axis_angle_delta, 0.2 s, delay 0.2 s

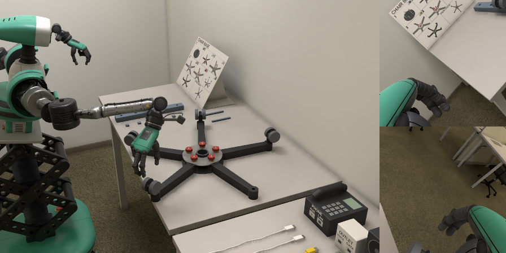R 403 -672 147, 1 -1 -100, -83 -56 -1, 67, tips 15 6 124, 24 87 126, 7 88 125, -10 40 66, -22 39 60. L 354 462 183, 0 1 -100, -97 25 0, 38, tips 15 -20 124, 24 -74 126, 6 -73 126, -10 -40 66, -22 -39 60. Base. Camera 95 -1895 954, 31 83 -46, 93 -37 -3

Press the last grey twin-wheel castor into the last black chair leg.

right position: 1.6 1.4 0.0; rotation: 0.00 0.01 1.00 5.6; thumb: 0.0 0.0 0.0; index: 0.0 0.0 0.0; middle: 0.0 0.1 0.0; ring: 0.0 0.0 0.0; little: 0.0 0.0 0.0
left position: 0.0 0.0 0.0; gripper: 3.8; thumb: 0.1 0.1 0.0; index: 0.0 0.0 0.0; ring: 0.0 0.0 0.0; little: 0.0 0.0 0.0
